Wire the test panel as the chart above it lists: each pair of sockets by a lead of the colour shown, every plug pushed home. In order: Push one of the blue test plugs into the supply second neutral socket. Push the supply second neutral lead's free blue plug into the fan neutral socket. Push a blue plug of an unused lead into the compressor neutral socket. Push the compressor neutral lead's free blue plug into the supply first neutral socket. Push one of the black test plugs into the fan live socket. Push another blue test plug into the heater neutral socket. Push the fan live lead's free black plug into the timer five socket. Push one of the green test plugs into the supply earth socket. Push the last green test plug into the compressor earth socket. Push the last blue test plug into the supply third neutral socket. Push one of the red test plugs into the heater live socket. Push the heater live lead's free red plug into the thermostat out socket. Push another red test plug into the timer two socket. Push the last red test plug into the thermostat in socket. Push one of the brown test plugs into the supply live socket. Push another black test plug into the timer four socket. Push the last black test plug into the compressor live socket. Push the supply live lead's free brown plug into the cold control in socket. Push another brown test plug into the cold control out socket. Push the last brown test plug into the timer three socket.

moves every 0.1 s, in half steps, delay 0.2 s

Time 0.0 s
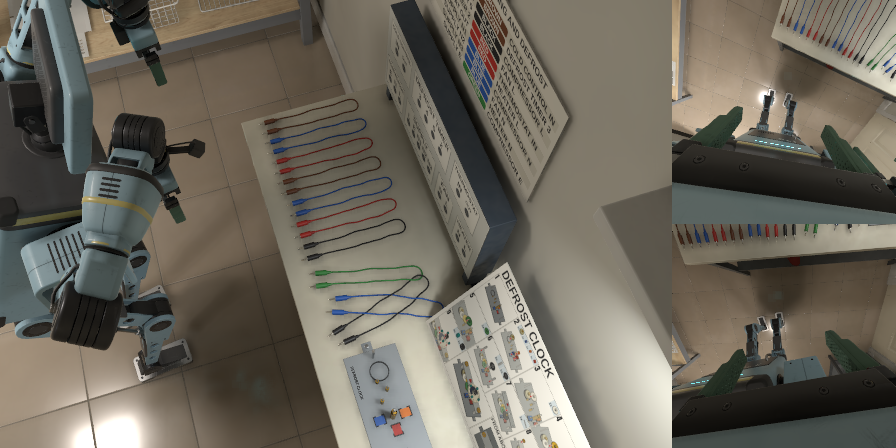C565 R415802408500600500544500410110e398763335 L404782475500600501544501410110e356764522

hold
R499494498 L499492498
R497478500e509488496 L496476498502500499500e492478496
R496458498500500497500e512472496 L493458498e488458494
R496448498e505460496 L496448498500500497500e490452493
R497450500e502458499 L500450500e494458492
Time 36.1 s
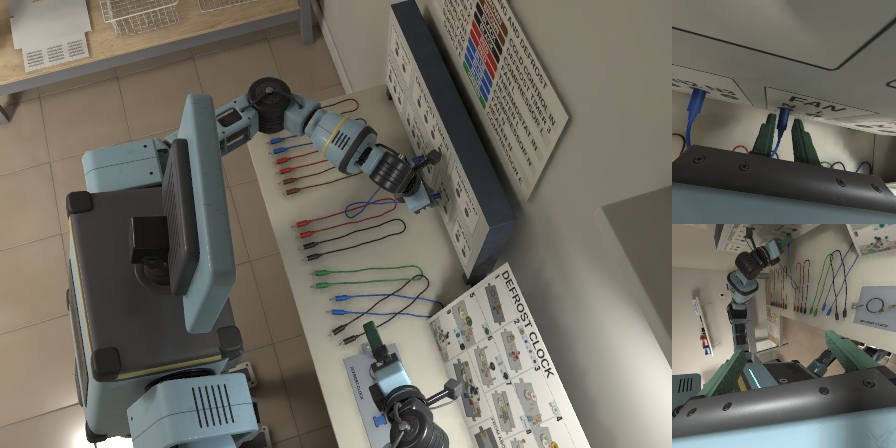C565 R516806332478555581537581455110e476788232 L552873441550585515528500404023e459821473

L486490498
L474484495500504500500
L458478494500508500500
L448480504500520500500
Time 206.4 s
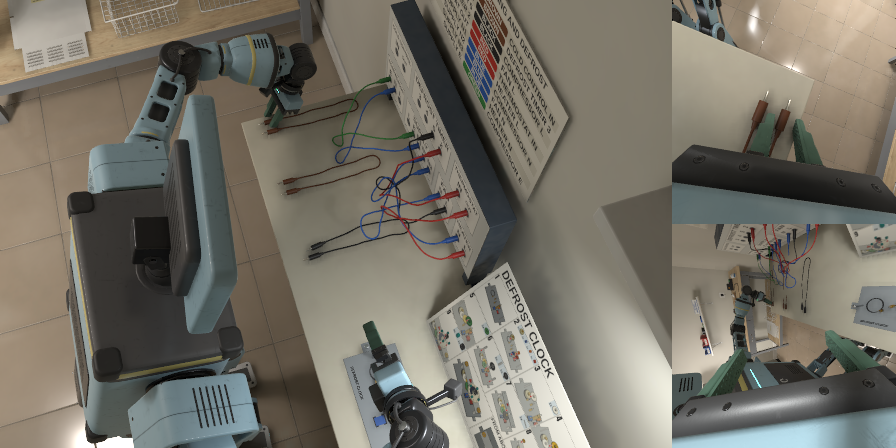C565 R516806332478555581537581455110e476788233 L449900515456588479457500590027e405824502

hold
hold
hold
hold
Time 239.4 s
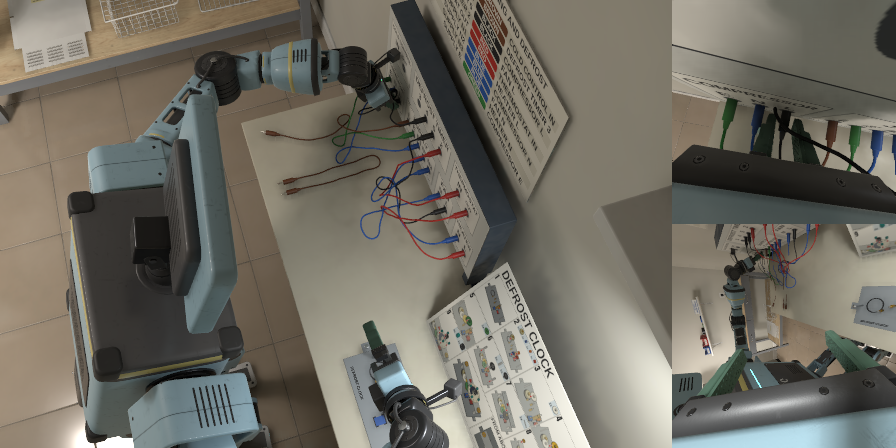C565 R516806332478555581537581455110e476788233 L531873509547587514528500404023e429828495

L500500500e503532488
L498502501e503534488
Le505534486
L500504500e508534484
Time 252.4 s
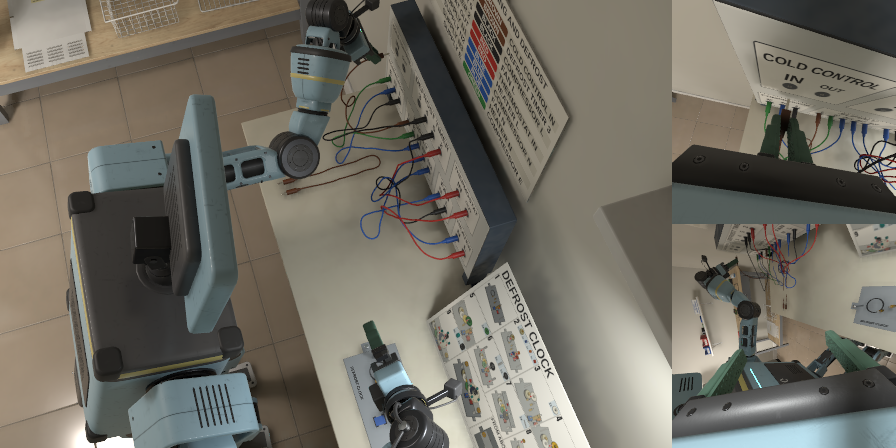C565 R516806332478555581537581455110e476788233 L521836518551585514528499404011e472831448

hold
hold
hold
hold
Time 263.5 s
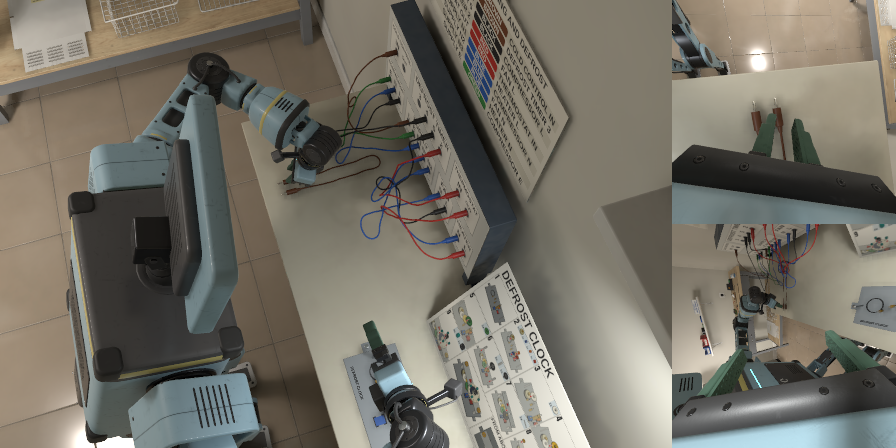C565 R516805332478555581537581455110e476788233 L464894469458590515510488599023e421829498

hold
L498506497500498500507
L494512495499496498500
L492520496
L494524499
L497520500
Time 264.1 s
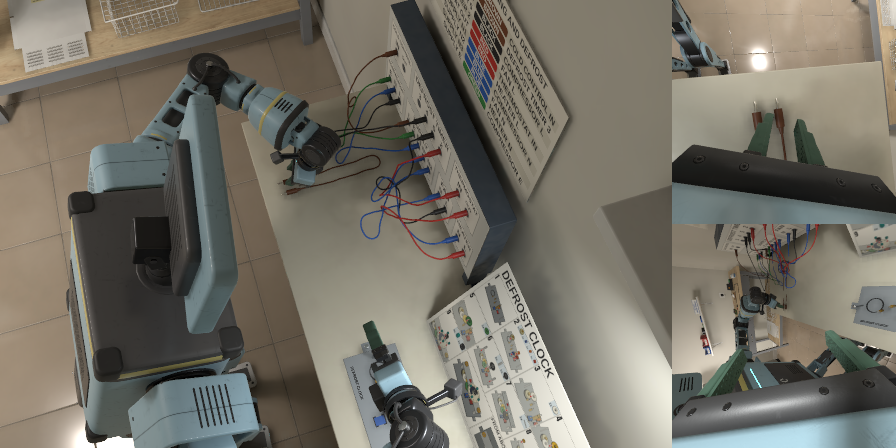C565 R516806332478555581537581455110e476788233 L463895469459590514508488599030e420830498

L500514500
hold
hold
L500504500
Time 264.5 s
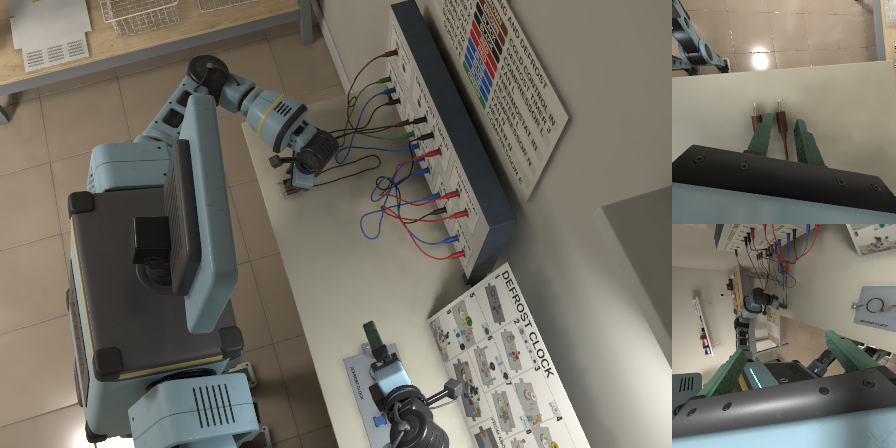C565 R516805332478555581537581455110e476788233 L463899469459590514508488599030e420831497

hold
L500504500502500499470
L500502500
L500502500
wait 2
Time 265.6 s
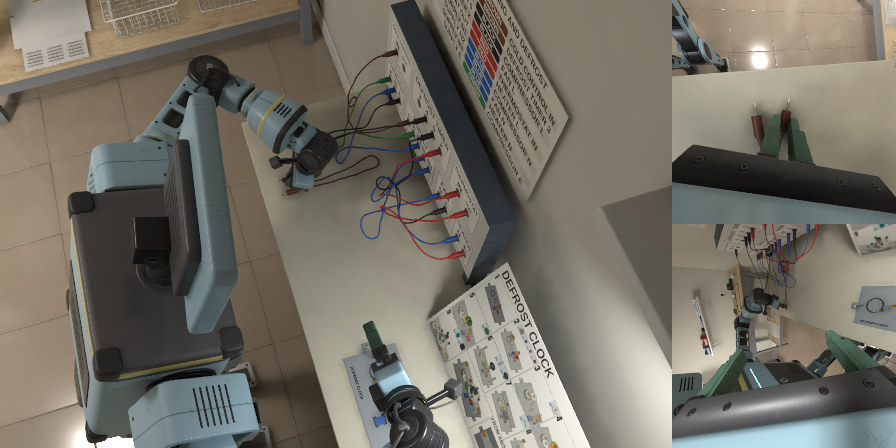C565 R516806332478555581537581455110e476788233 L463899469459590515508488599012e420831497

L474452472
L456450451
L442454436e492484506
L440456433500498503500e501478504
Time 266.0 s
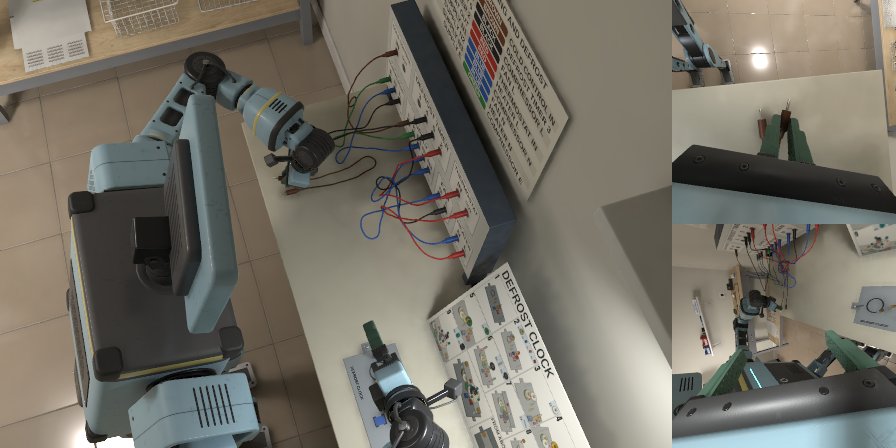C565 R516805332478555581537581455110e476788233 L459890464460590515508487599012e418828499

L443456438500492503500e505474504
L468450461498474501500e495474506
L498446491496456501500e482474509
L526440521496440501500
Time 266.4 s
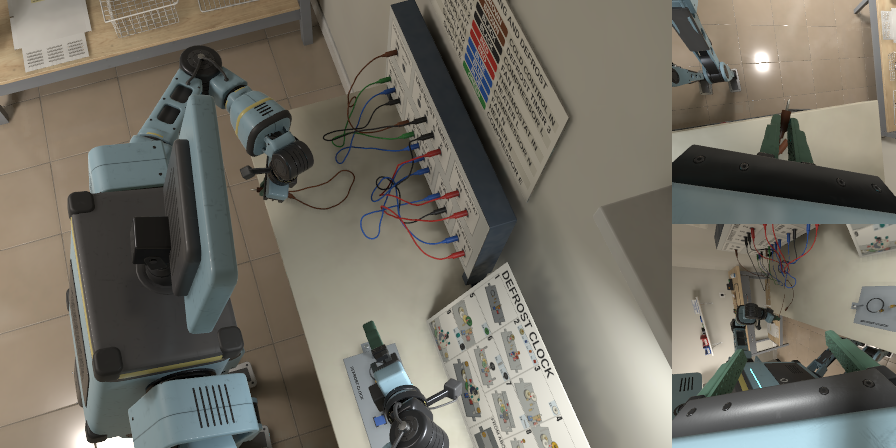C565 R516806332478555581537581455110e476788233 L447880450459590513503487599012e417823500

L543438538497428500500
L551436544497422500500
L552436543497424500500
L552436543499424498500
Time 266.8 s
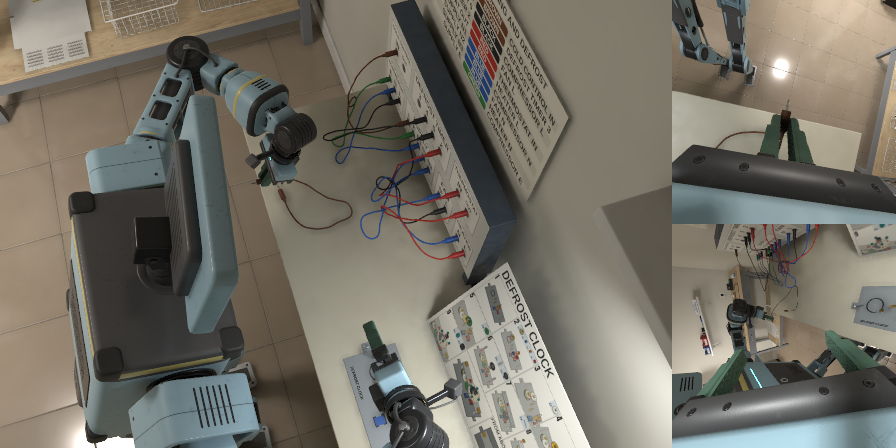C565 R516805332478555581537581455110e476788233 L453867455458590490456490589012e410818502

L554436545499424498500
L553436548498424497500e478476504
L553438548499424496500
L555440546500424497500
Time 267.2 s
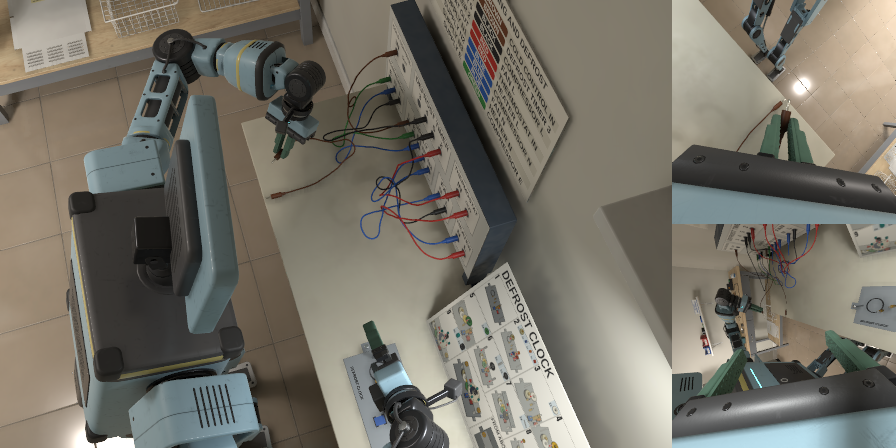C565 R516805332478555581537581455110e476789233 L465852465472590467414491549012e406813503

L556446545500424497500
L562460543500424497500
L566474541500424497500
L567482540500422497500
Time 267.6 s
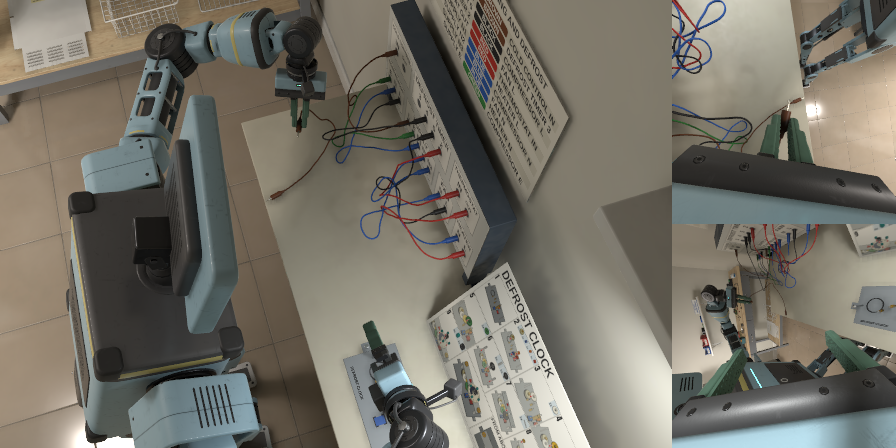C565 R516806332478555581537581455110e476788233 L477840476497591458400494493012e405810503

L568486541500422497500
L568488541502424499500
L568488541503424498500
L570488543503422498500
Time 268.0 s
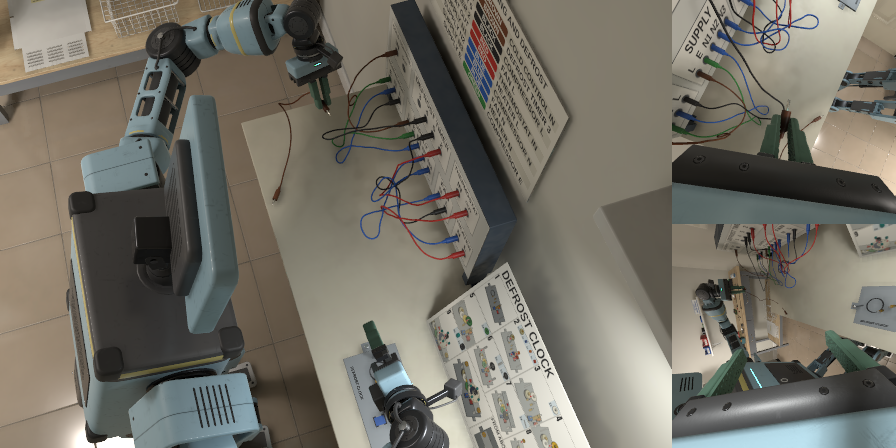C565 R516806332478555581537581455110e476788233 L492836485522591465421495438012e408810503

L568488544502422499500e525486494
L565490544502424499500
L565488544503424500500
L564492542503426500500
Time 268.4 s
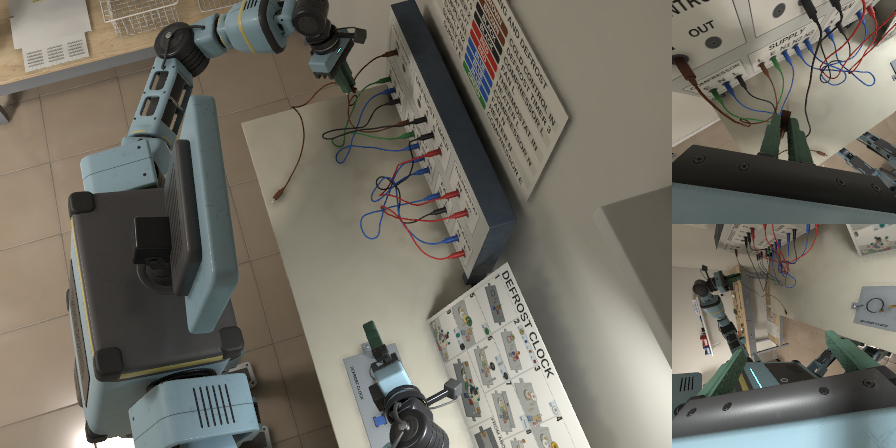C565 R516805332478555581537581455110e476788233 L507833495538591485469497405012e414807501

L559498538503432500500
L546510528503452500500
L533522518503474500500
L520524510500488500500
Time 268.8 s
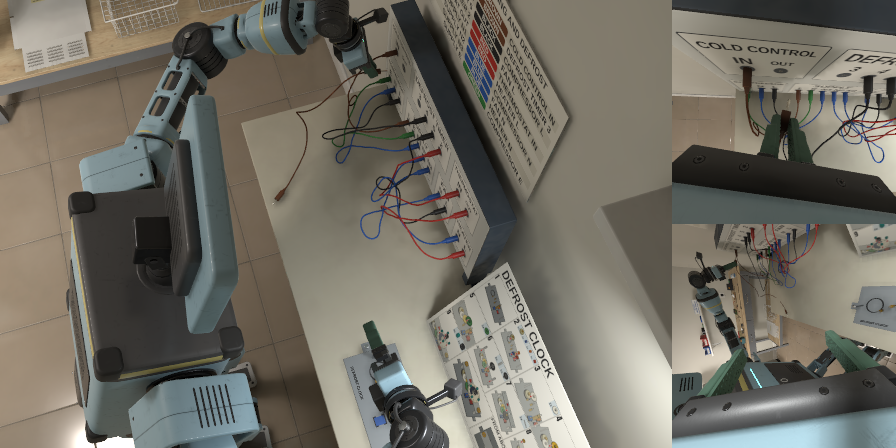C565 R516806332478555581537581455110e476788233 L520832504540591508521499402012e426805498

L511520504
hold
L500504500
hold
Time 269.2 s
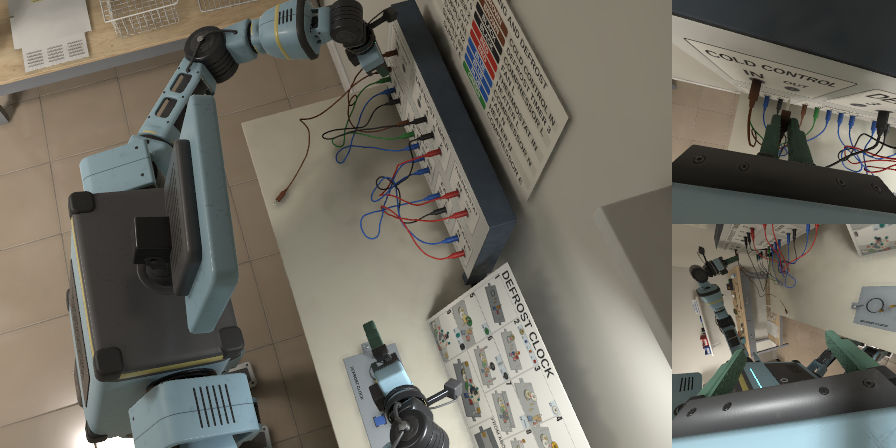C565 R516805332478555581537581455110e476788233 L524837507539591511529500404012e429806497

hold
hold
hold
L503500500
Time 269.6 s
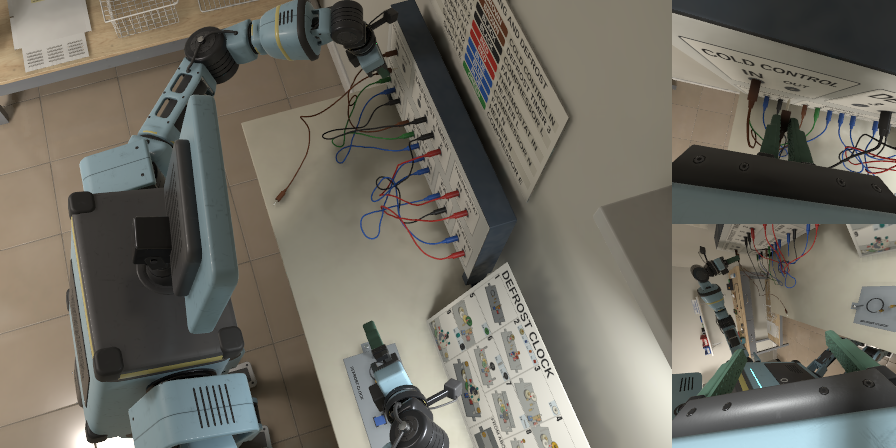C565 R516805332478555581537581455110e476788233 L524837507539591511529500404012e428806497

L507502500
L510504500
L510504500
L510504500
L511502502
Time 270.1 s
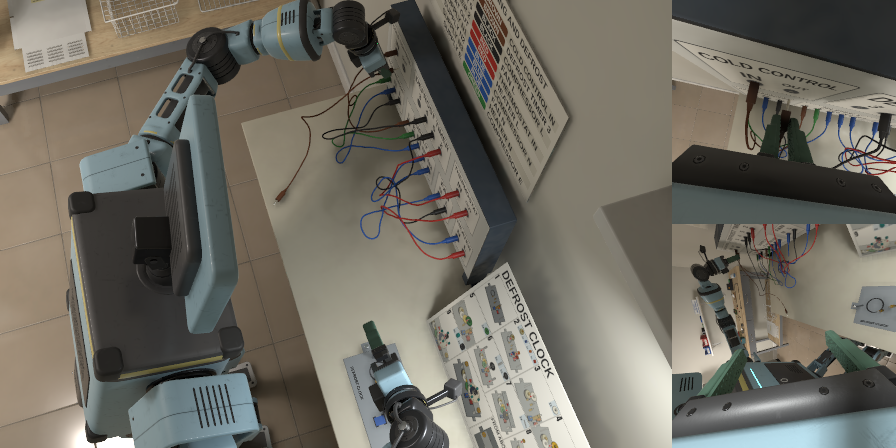C565 R516806332478555581537581455110e476788233 L526837507539591511529500404012e430807496

L511500502
L511500502
L511500502
L512500503e508492494
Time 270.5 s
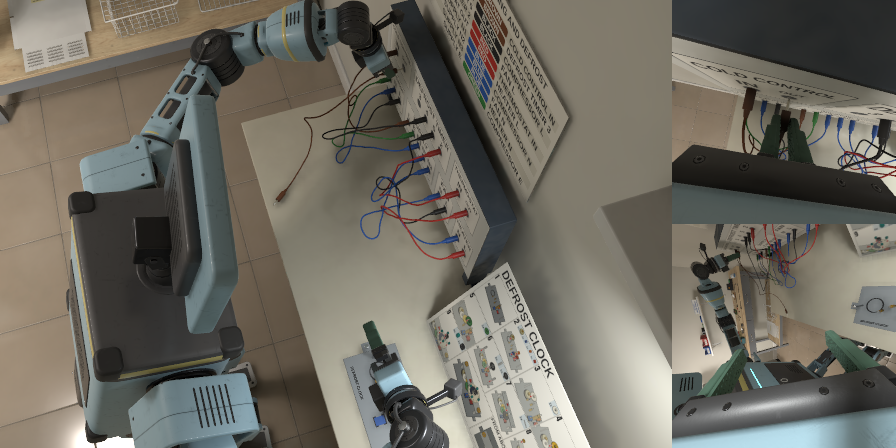C565 R516806332478555581537581455110e476788233 L528838507539591511529500404012e433807495

L512500503
L514500502
L517502502
L517502502
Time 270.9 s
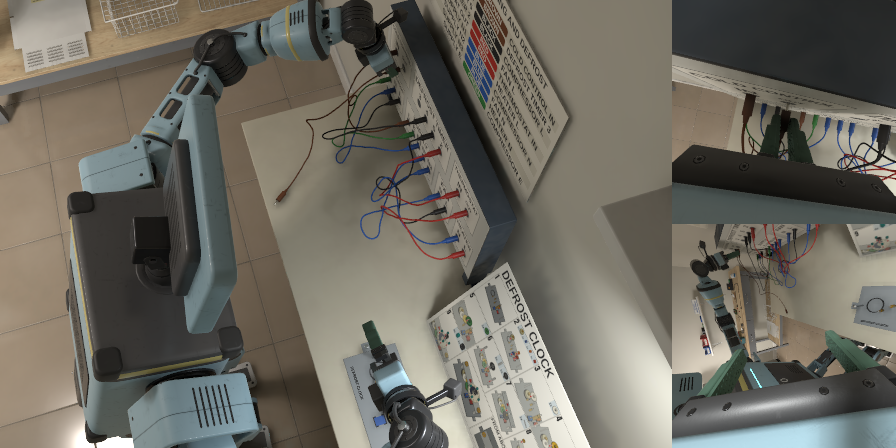C565 R516805332478555581537581455110e476788233 L530838508539592511529500404012e435805494

L517502502
L521502504
L525502504
L526502505
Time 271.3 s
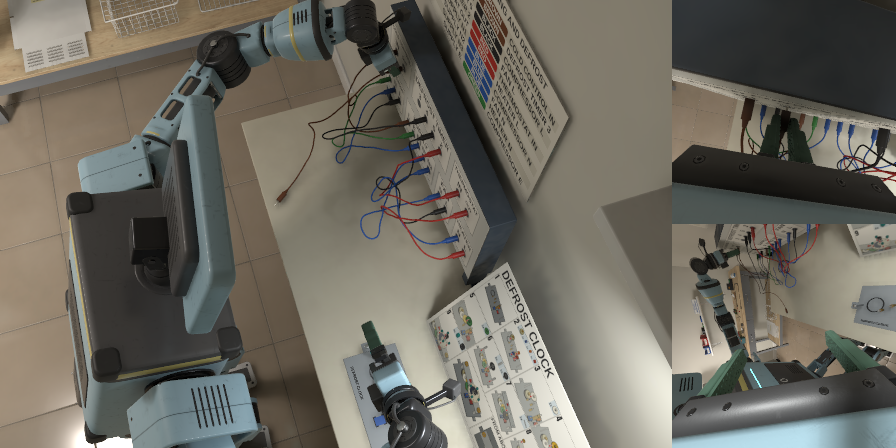C565 R516805332478555581537581455110e476788233 L531838508538592511529500404012e437805492

L525502504
hold
L504504502500500500500
hold
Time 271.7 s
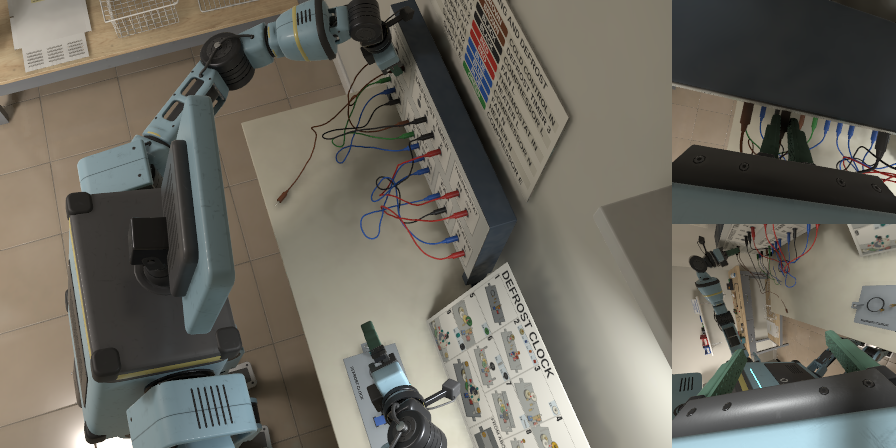C565 R515805332478555581537581455110e476788233 L532838509536592511529500404012e439805491

hold
hold
hold
hold
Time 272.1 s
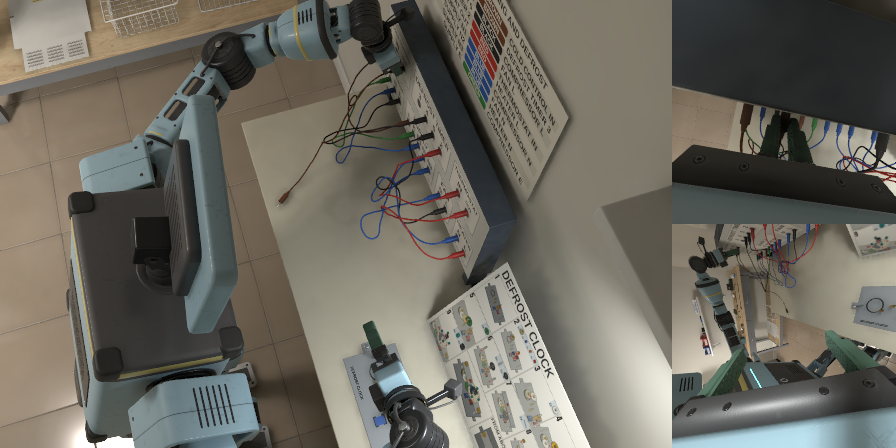C565 R516805332478555581537581455110e476788233 L532838509536593511529500404012e439805491

hold
hold
hold
hold
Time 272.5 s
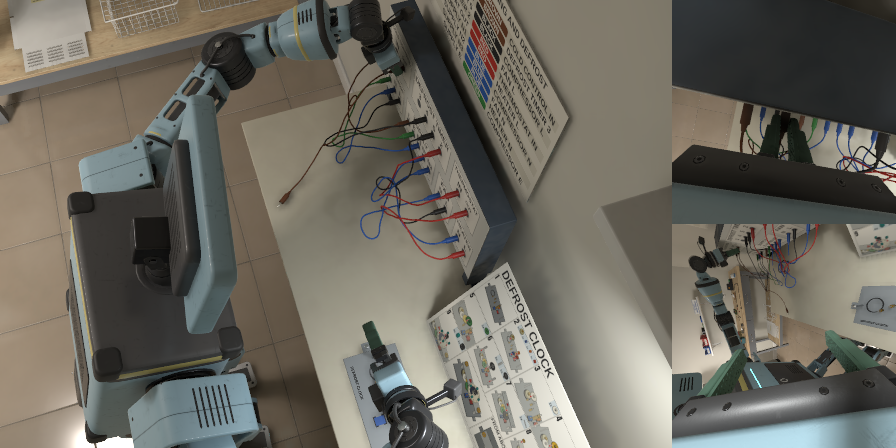C565 R516805332478555581537581455110e476788233 L532838509536593511529500404012e439805491

hold
L501502502500500500500
hold
hold
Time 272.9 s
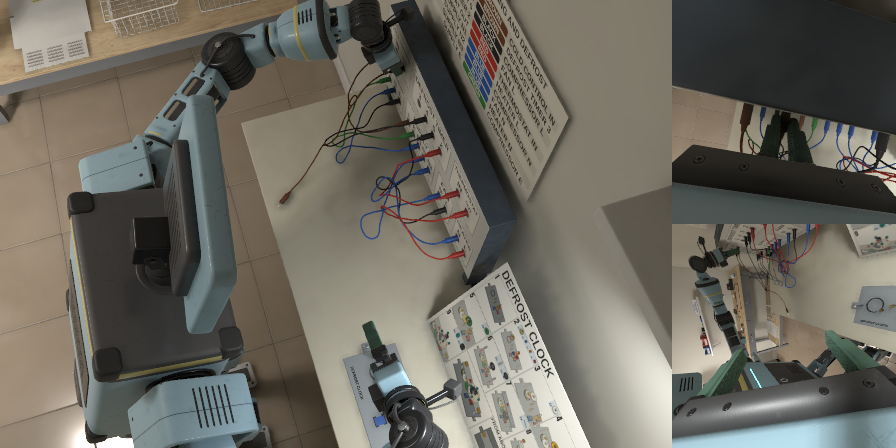C565 R516805332478555581537581455110e476788233 L532838509536593511529500404012e438805491

hold
L500500500
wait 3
L500500500500500500511
hold
hold
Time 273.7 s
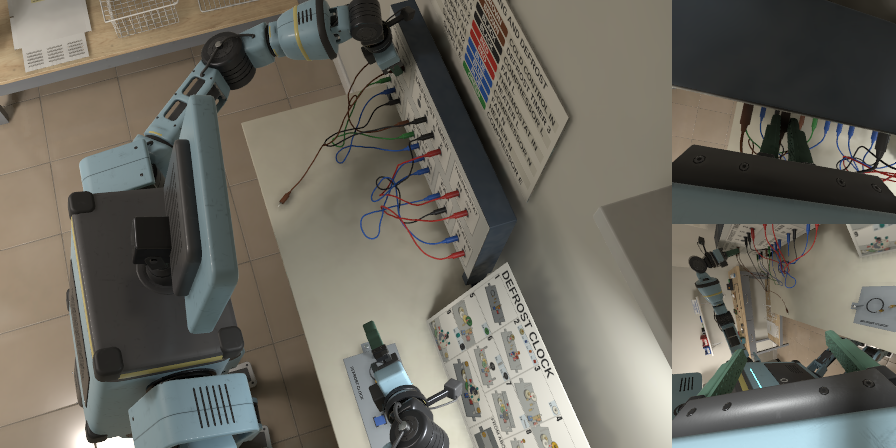C565 R516805332478555581537581455110e476788233 L532838509536593511529500404019e438805492

hold
hold
L492496499
L481490494
L460482487500504497500
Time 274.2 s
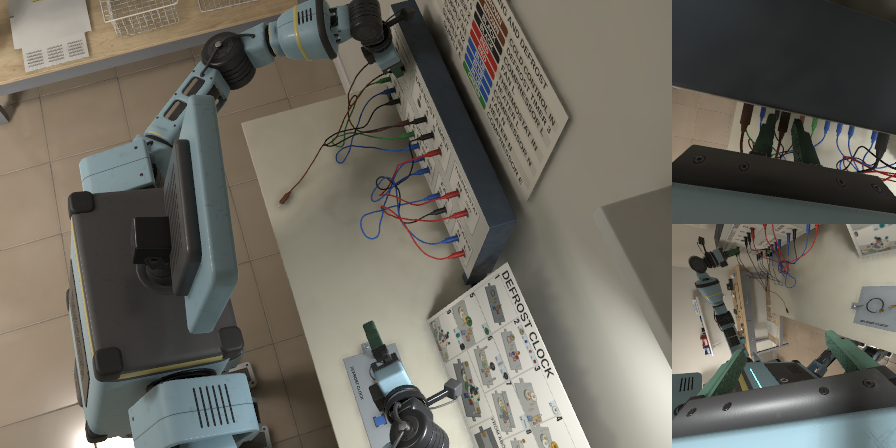C565 R516806332478555581537581455110e476788233 L531837508536593511529500404023e438805492

L444482479500514497500
L428500471502528499500
L421522462502542499500
L416538455499552498500
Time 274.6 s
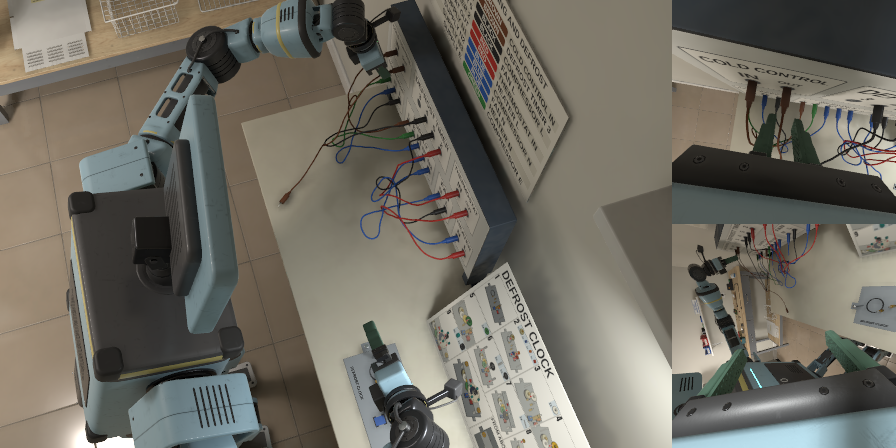C565 R516805332478555581537581455110e476788233 L520835504538592507518500402023e425806498

L414546452499558498500e408518524
L416550451499558496500e410514517
L417552450498556497500e416514511
L420558450499552498500
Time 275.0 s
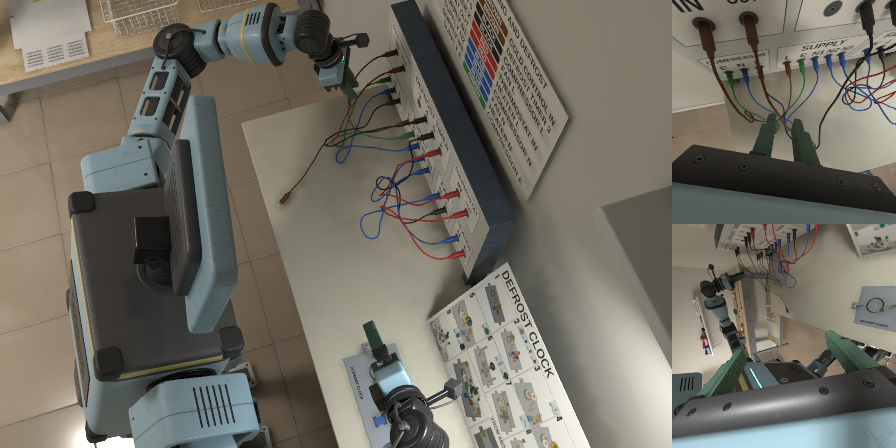C565 R516806332478555581537581455110e476789233 L502844493540591491477501403023e405811503

L427566452499546498500
L432574453499540498500
L435576454499536498500
L434576452497536500500
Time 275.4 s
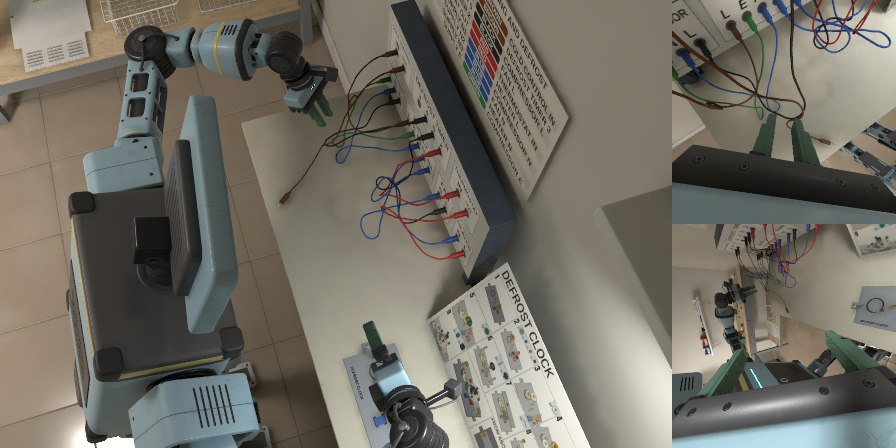C565 R516805332478555581537581455110e476789233 L485858482536590477445501417023e389813503

L435576454498536501500
L439574456499538498500
L445568456499542498500
L457558460497552500500
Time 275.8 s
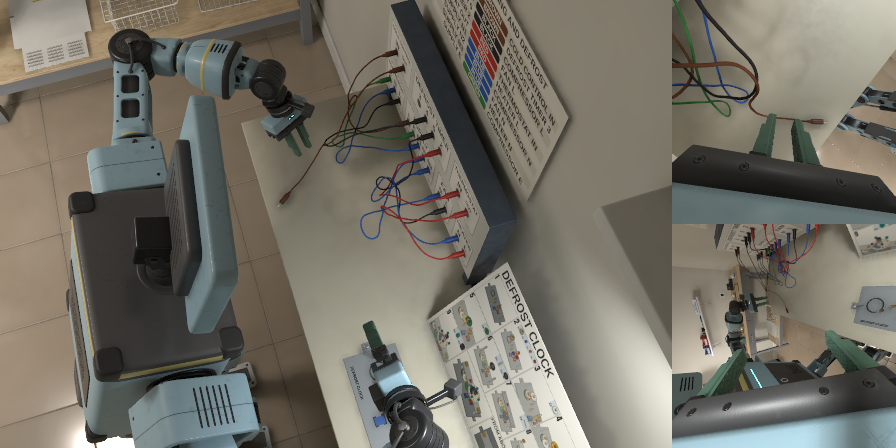C565 R516805332478555581537581455110e476789233 L471875471529590467424500435023e380814502

L469550466497562500500
L480542470497570500500
L485538474497574500500
L486534475496574501500e560520503
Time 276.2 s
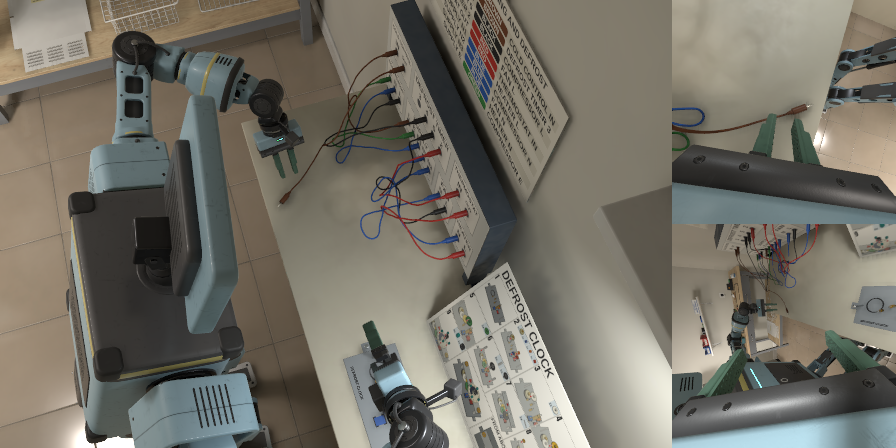C565 R516805332478555581537581455110e476789233 L463887463511589455403500476023e385817503

L488530477496568501500e560518500
L494522485497550500500
L496516491500532500500
L496506495500514500500
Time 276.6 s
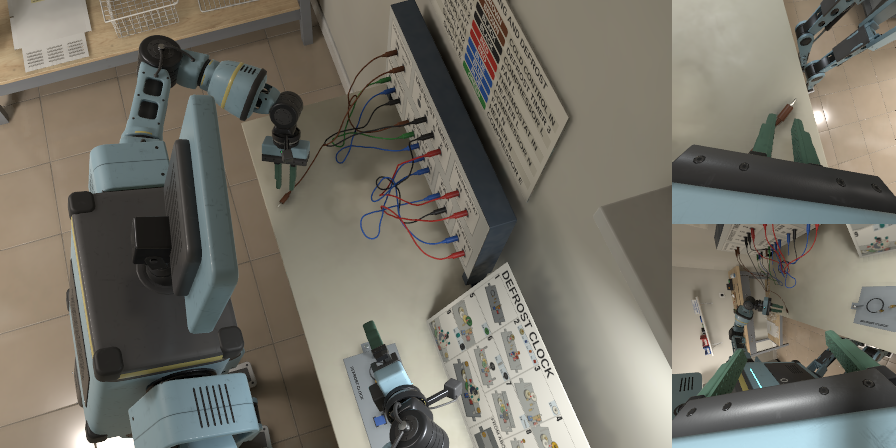C565 R516806332478555581537581455110e476788233 L461893458488587452403500524023e397821503

hold
L500500500500500500500
hold
hold
L500502500500500500508
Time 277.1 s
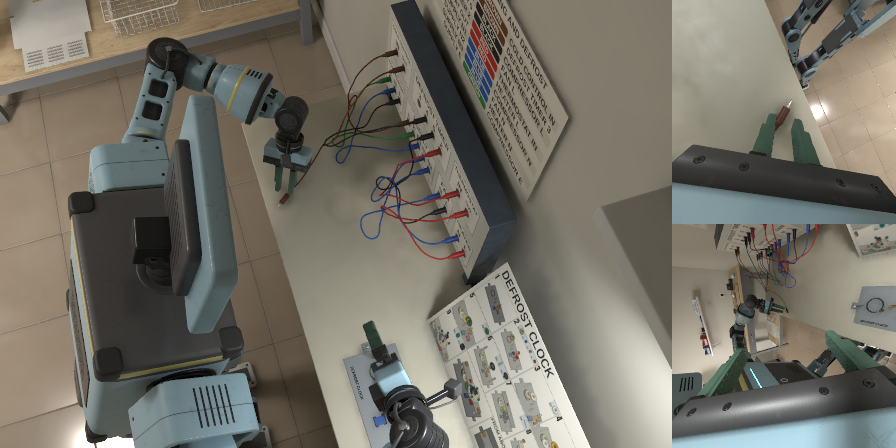C565 R516805332478555581537581455110e476788233 L461894457485587453405500531023e399822503

L499508496500498500500
L501514492500496500500
L501522492500496500500
L498526494
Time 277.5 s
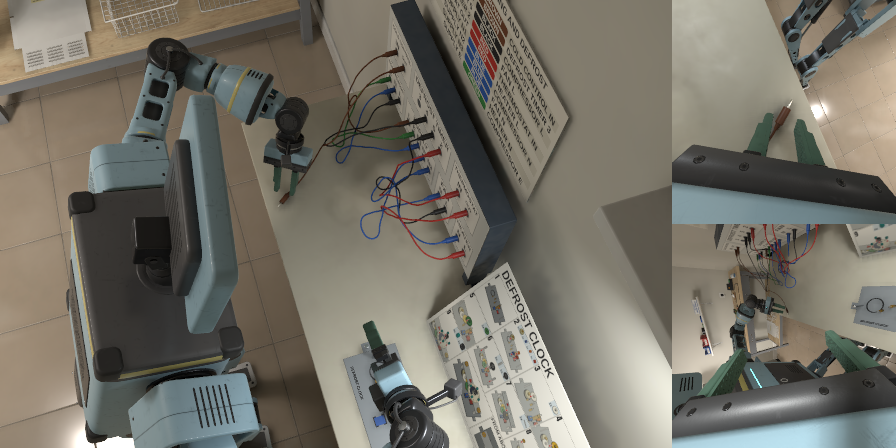C565 R516805332478555581537581455110e476788233 L461895457485587453405500530031e399823503

L499524496
L502516499
L500508500
hold
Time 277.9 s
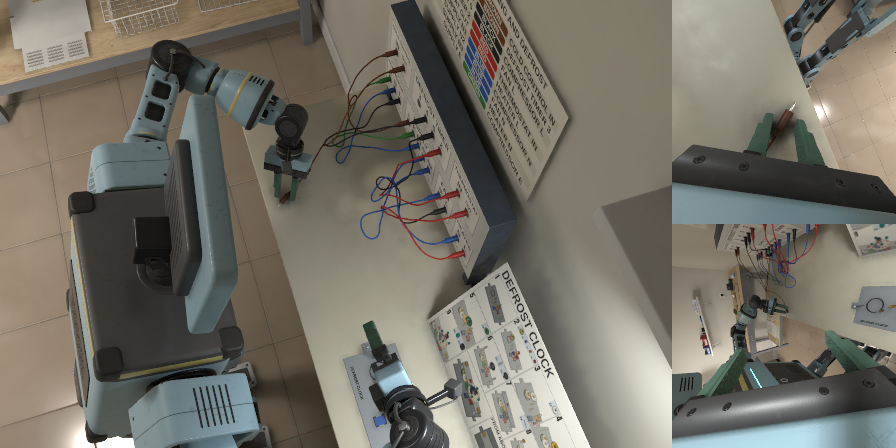C565 R516805332478555581537581455110e476788233 L461900456486587453404500529031e400824503

hold
hold
L500504500502498499469
L500502500
L502502499500500500500
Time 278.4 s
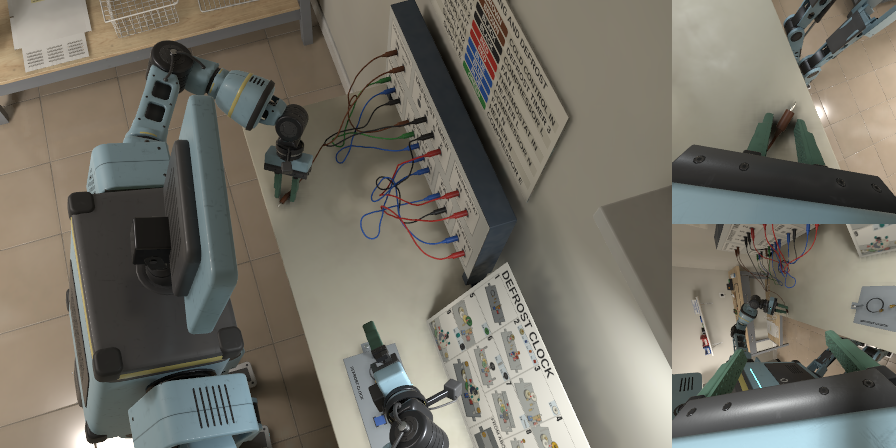C565 R516806332478555581537581455110e476788233 L461900456486587453404500528023e400824503

hold
hold
hold
hold
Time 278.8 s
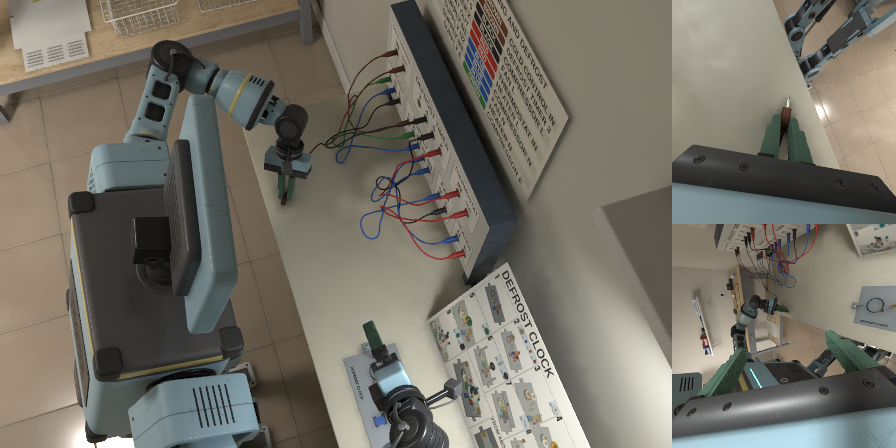C565 R516805332478555581537581455110e476788233 L461900456486587453404500528011e400824503

hold
L499492498
L498478501500498500500
L499460506500488500500
L497446510500474500500
L494438519499454498500
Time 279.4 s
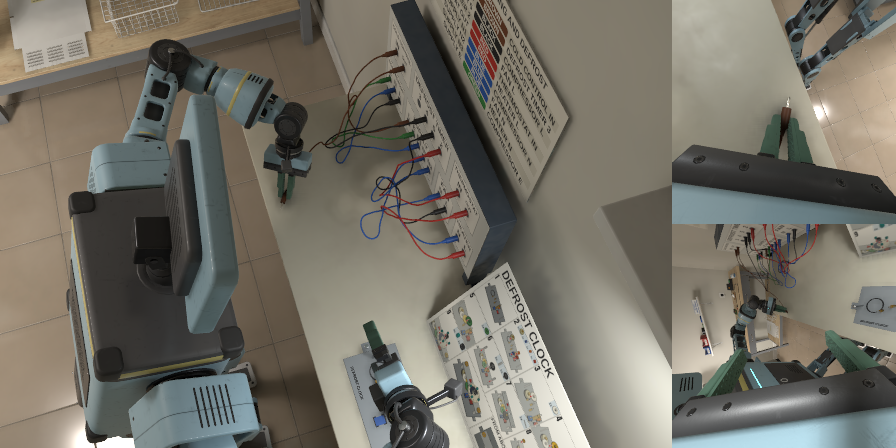C565 R516806332478555581537581455110e476788233 L461895456488587453403500524011e398822503

L494436525497436500500
L504434529498426501500
L520432530500424500500
L540430530500424500500
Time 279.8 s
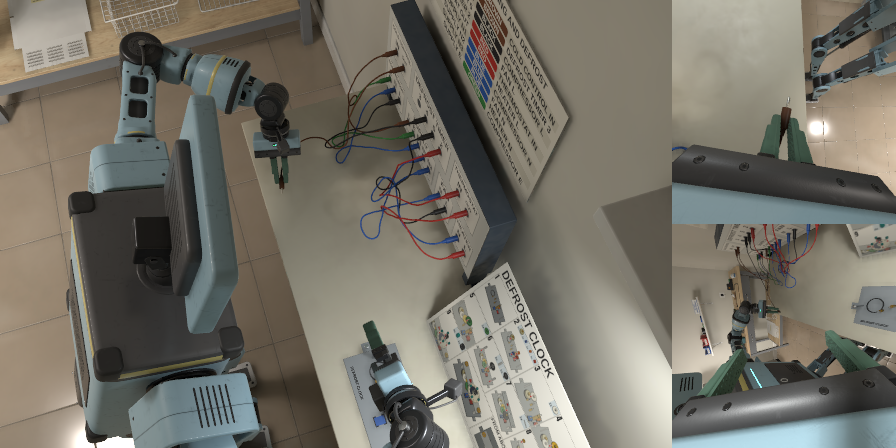C565 R516805332478555581537581455110e476788233 L460881461510587452402500479011e382815502

L560426533498424501500
L571424532497424500500
L577424532499422498500
L577424532500424500500
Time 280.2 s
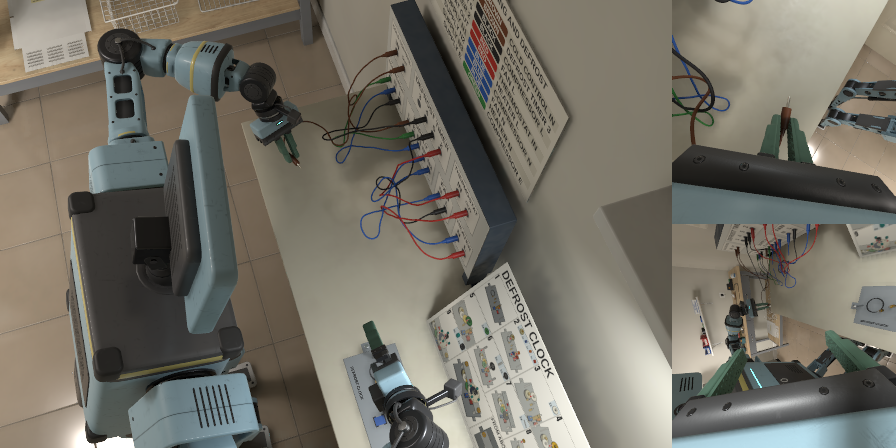C565 R516806332478555581537581455110e476788233 L472865468535587465430500429011e378812502

L578426531498426501500
L584434525499434498500e578496507
L589444518499446498500e594492502
L595452514500456500500e605492496
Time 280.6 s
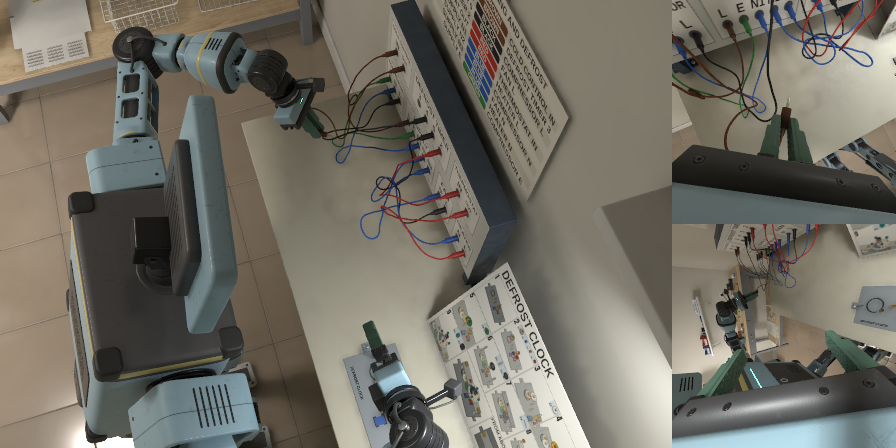C565 R516805332478555581537581455110e476788233 L490849475548587488477500403011e391812503

L597462510498462501500e609490488
L600460507499466498500
L598466507500468500500
L593470508500470500500
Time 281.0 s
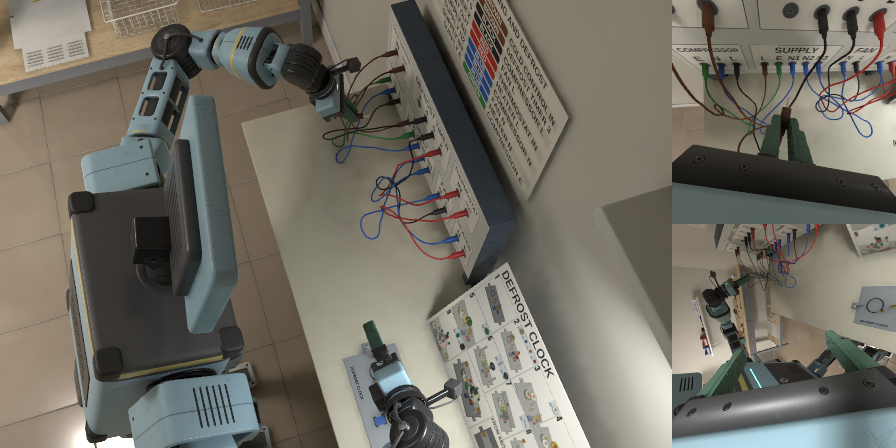C565 R516805332478555581537581455110e476788233 L512839478549587503507499400011e414810501

L583478508502472499500
L563498508502480499500
L542516506500490500500
L524522505
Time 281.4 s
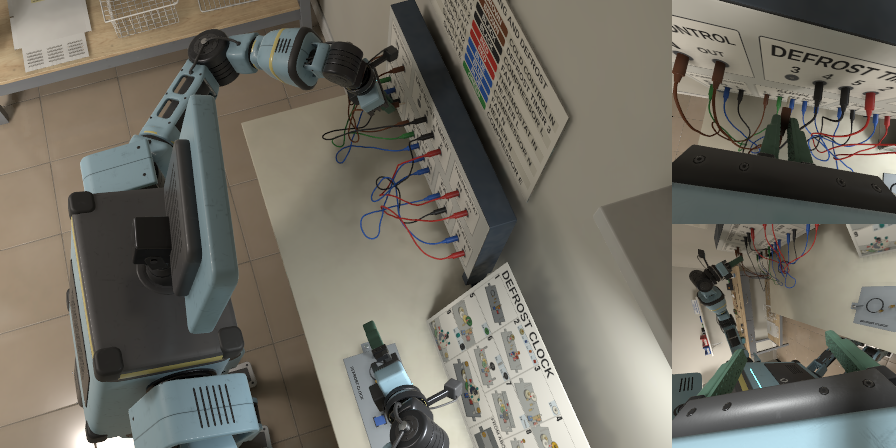C565 R516806332478555581537581455110e476788233 L530835480547587514527500404011e433808495

L511518504
L504510502
hold
hold
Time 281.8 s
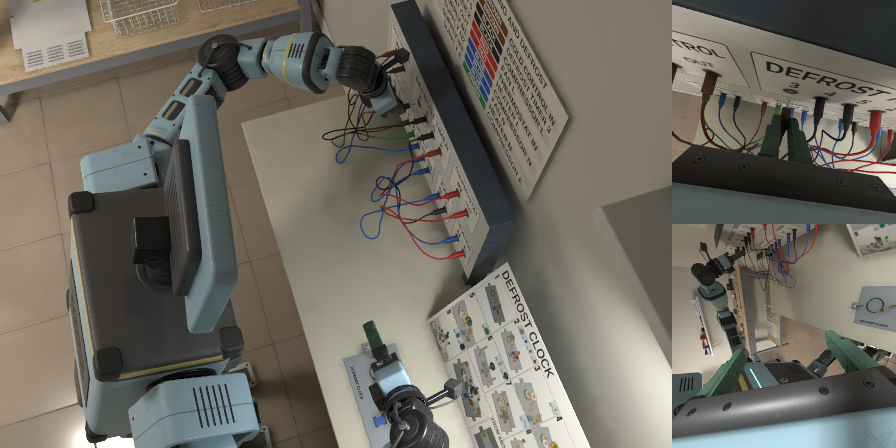C565 R516805332478555581537581455110e476788233 L533838481547587514528500404011e435809493

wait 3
L503500500
L504500499
L504500499
L506500501
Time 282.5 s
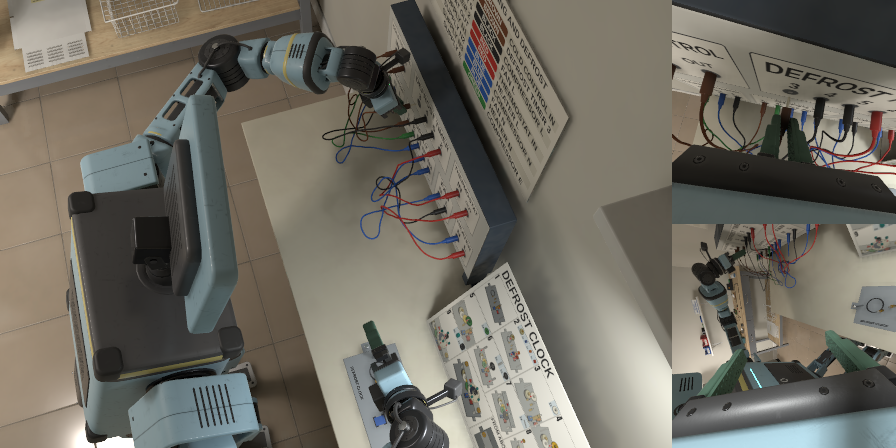C565 R516806332478555581537581455110e476788233 L534838481547587514528500404011e436809493

L507500502
L510500503
L512500503
L511500502
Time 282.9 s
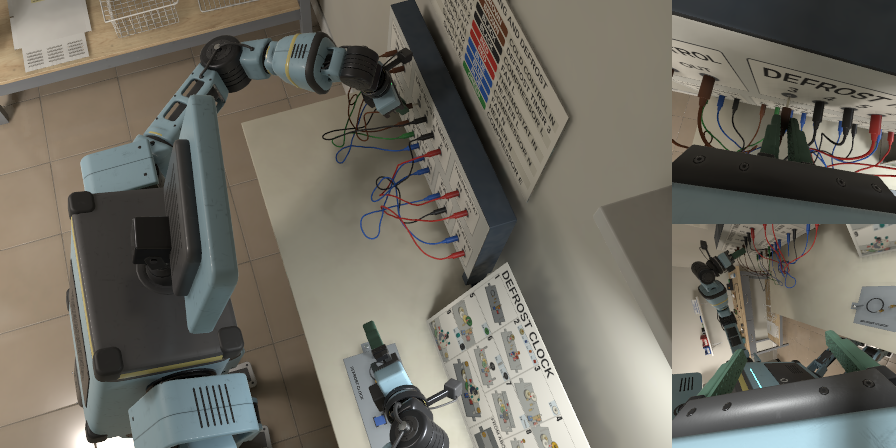C565 R516805332478555581537581455110e476788233 L535838482547587514528500404011e437809493

L511500502
L514500502
L515502504
L514502502
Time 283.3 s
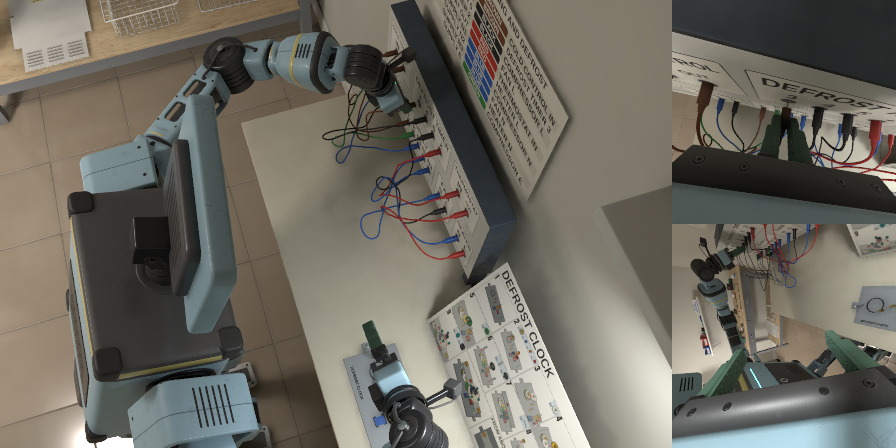C565 R516805332478555581537581455110e476788233 L537838482547587514528500404011e439809491

L517502502
L520502503500500497500
L522502503
L521502504
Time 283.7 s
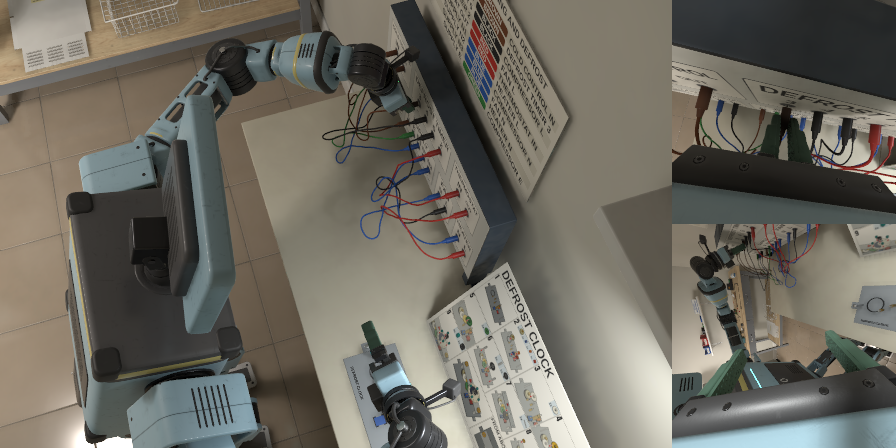C565 R516805332478555581537581455110e476788233 L539838483546587514529500404011e441809490

L524502505
L526502505e506494495
L506504501500500497500e495502504
L506502501
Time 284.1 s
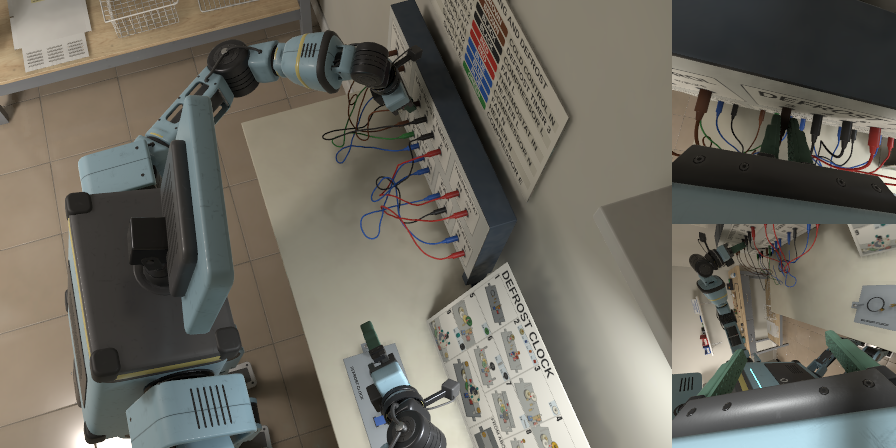C565 R515805332478555581537581455110e476788233 L539838483545588514529500404012e442808489

hold
L507502500
hold
hold
